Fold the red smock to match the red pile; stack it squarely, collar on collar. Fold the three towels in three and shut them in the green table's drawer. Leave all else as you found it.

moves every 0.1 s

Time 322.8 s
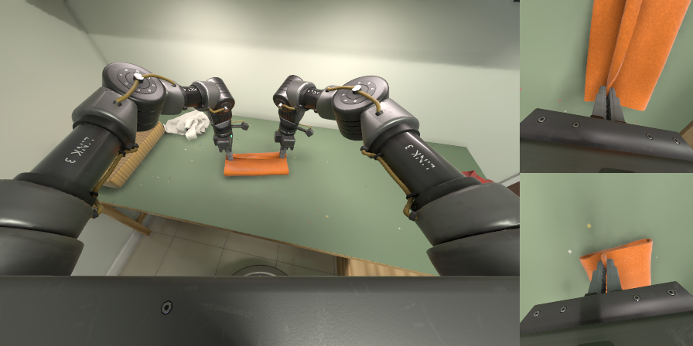C554 R523646377493599488506489401005e552556331 L467646374508599486505486401003e435550333 E500554

R501499503501500500514 L499500503501500501509
R501499505502500500520 L499499505502500501520
R500499507 L499499507502500500500
R500499507502500499528 L499498507502500500530
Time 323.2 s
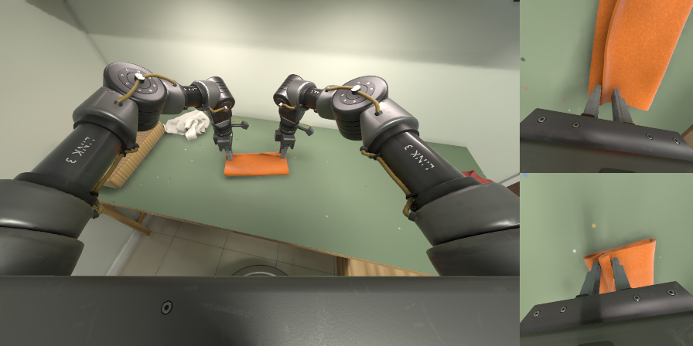C554 R523646379493599490505490401029e552556331 L467646376507599488505488401028e435550333 E500554

R499498508502500499500 L499498508503500500500
R500497509504500500500 L499497509504500500500
R500496512506500500500 L499496511506500500500
R500494514509500500500 L499494514508500500500
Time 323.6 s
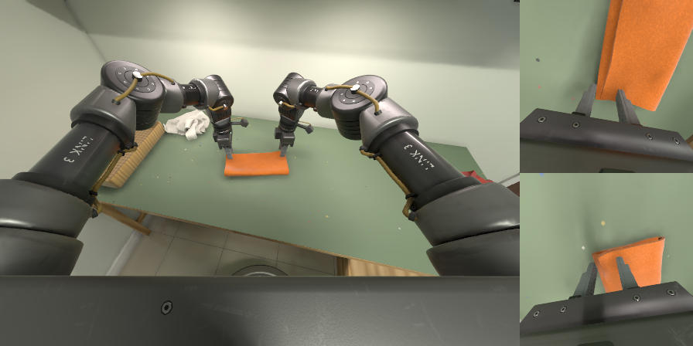C554 R523645383493600496505497400036e551555331 L467645380507600495505494400036e435550332 E500554

R499492516511500500500 L500492516510500500500
R500489515512500500506 L499490516510499500506
R500487512509497500500 L499487513508496500500
R501484508506493500500 L499484509505493499500
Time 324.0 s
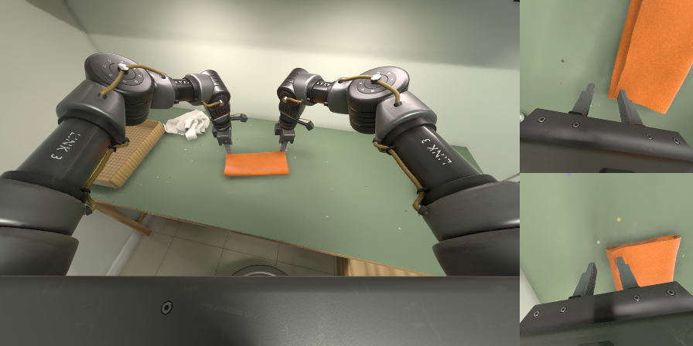C554 R523641388493599509508510401042e558552332 L466641385507600506508506401042e431546332 E500554

R500484505504491500500 L500483505504492499500
R501485501503491499505 L499485502503491499504
R501489498503488499500 L499489498501488499500
R501492495502485499504 L499492496499485498505
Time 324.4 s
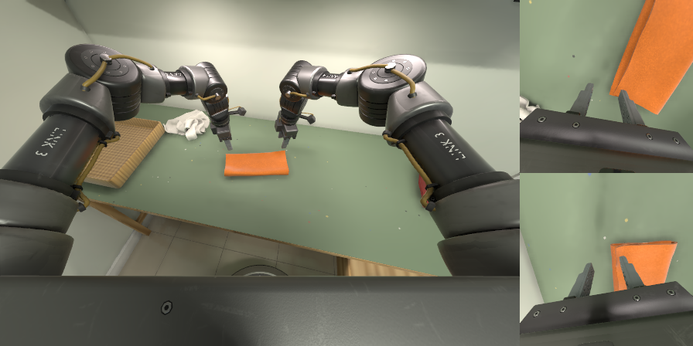C554 R523635389493599513522514404051e562547332 L466636386507599510522508403051e428543332 E500554

R501497493502483499500 L499496494499483497500
R500498492502482499505e508489499 L500499492499482497505
R500500491502482498500 L500500491498482497500
R500499491502482498500 L499500491498483497500
